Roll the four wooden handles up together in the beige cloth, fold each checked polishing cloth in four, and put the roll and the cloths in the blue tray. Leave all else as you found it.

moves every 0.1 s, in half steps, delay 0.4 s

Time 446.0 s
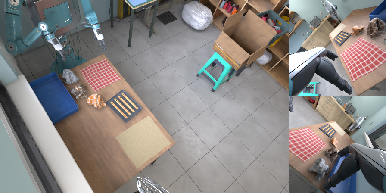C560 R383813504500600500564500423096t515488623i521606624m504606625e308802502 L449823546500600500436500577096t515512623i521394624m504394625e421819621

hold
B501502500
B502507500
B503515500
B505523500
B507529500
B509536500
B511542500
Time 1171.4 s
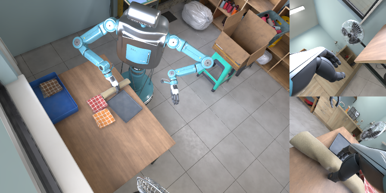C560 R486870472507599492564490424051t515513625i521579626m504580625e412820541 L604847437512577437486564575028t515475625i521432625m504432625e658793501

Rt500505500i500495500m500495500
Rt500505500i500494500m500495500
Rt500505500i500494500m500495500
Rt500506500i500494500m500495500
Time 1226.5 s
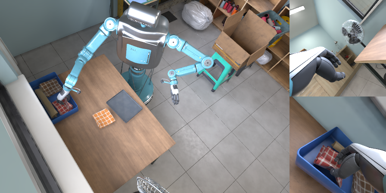C560 R395861431503600503421504439027t515526624i521567625m504568625e425820516 L604847437512577437486564575028t515475625i521432625m504432625e658793501

R500496500
hold
hold
R504480501498500501500t500498500i500502500m500502500
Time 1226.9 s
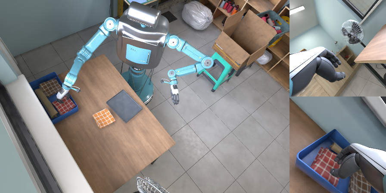C560 R395857431503600503421505439027t515526624i521567625m504568625e424819516 L604847437512577437486564575028t515475625i521432625m504432625e658793500

R508460499497500503500
R513454500496500506500t500499500m500501500
R517460500494498506500
R530466500493498509500
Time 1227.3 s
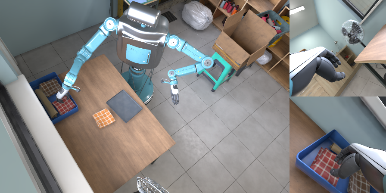C560 R395855431503600503421504439027t515526624i521568625m504568625e423819516 L604847437512577437486564575028t515475625i521432625m504432625e658793500

R542470498491498512500
R557474494490498512500
R568478493490498514500
R572486493488498515500
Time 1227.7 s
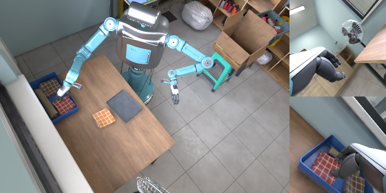C560 R399846431498600498421497438030t515524624i521569625m504569625e423819518 L604847437512577437486564575028t515475625i521432625m504432625e658793500

R574494493488500515500
R578500491488500515500
R583502489488498515500e530518489
R588504490488498515500
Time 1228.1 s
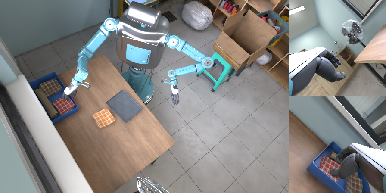C560 R412841429487599490423484438030t515524624i521569625m504569625e426823518 L604847437512577437486564575028t515475625i521432625m504432625e658793500

R588504490488498515500
R590506489488498515500
R591506489486498515500
R590508489486500515500
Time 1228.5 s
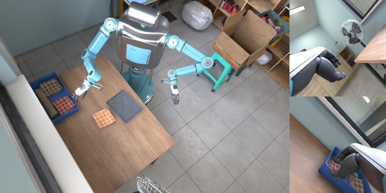C560 R429841427476595481426470440030t515524624i521569625m504569625e433827516 L604847437512577437486564575028t515475625i521432625m504432625e658793500

R588510490488500515500e552510479
R586514491490500514500e550506480
R584518491490500512500e555508482
R580522493490500512500e557508486
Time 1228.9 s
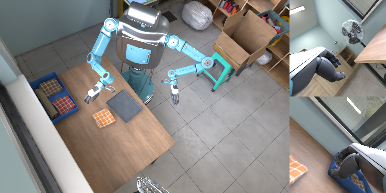C560 R448842424466590471431456443030t515524624i521569625m504569625e444832512 L604847437512577437486564575028t515475625i521432625m504432625e658793500

R574526493490498512500
R568526493491498512500
R559528494491500510500
R551528494491500510500
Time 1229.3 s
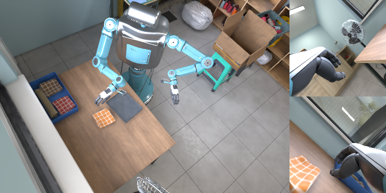C560 R466846422457583465436444447030t515524624i521569625m504569625e456833508 L604847437512577437486564575028t515475625i521432625m504432625e658793500

R545530495493500509500
R540534494494500506500e534492488
R534538494494500506500e528486484
R530540494494500506500e529486485
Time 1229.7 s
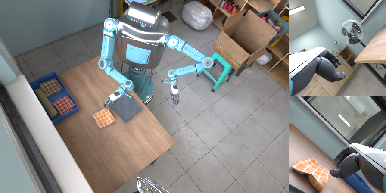C560 R479851420451577459441436451030t515524624i521569625m504569625e467834507 L604847437512577437485564575028t515475625i521432625m504432625e658793500

R526538495494498506500e532488489
R516522496e521492494
Re508496497
R501502502
